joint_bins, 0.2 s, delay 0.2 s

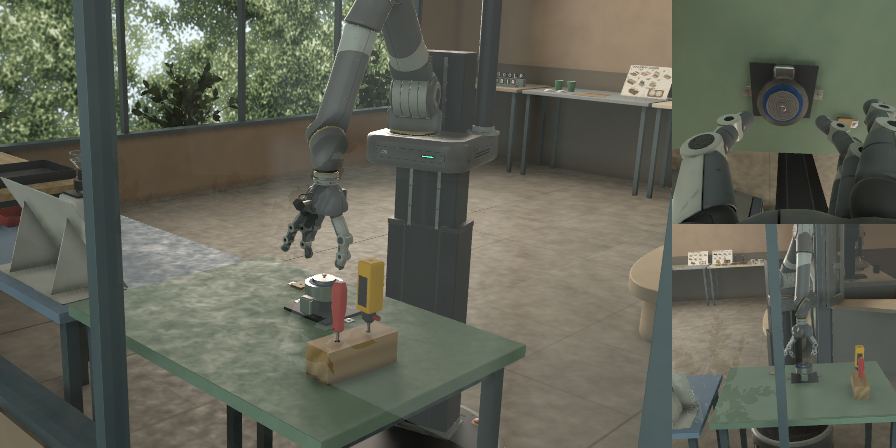R joints -9 37 -16 129 27 21 66, 457 -40 947, 0 0 -100, -27 -96 0, 84, tips 0 -53 179, 30 107 170, 0 55 180, -30 102 174. Torso joints 916. Camera 2114 914 1529, -84 -47 -26, -49 87 2

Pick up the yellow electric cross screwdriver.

128 128 128 128 128 128 128 255 128 125 127 128 128 128 128 133 127 128 124 129 128
